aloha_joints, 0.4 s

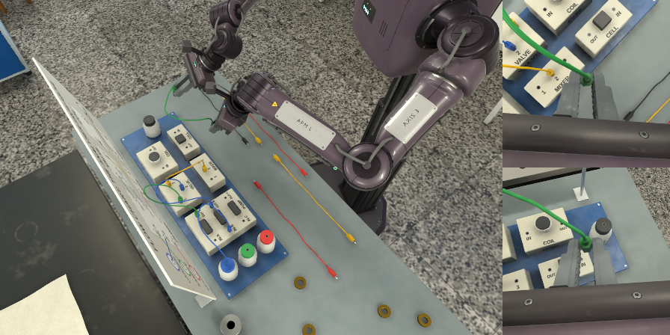R joints 48 36 -58 98 -43 -64 93, 636 -131 257, 73 -6 -68, 6 -99 16, 12. L joints 56 27 -68 94 -59 -42 99, 559 -5 212, 46 -28 -84, -51 -86 0, 12. Torso joints 919. Base. Camera 646 650 1046, -15 -50 -85, -96 28 1
[0.970, 0.472, -1.186, 1.642, -1.024, -0.731, 1.726, 0.11, 0.844, 0.628, -1.013, 1.707, -0.753, -1.114, 1.621, 0.11, 0.919, 0.000, 0.000, 0.000]

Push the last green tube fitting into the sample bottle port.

[1.024, 0.424, -1.159, 1.515, -1.031, -0.688, 1.668, 0.00, 0.773, 0.456, -0.781, 1.477, -0.879, -1.205, 1.780, 0.00, 0.919, 0.000, 0.000, 0.000]
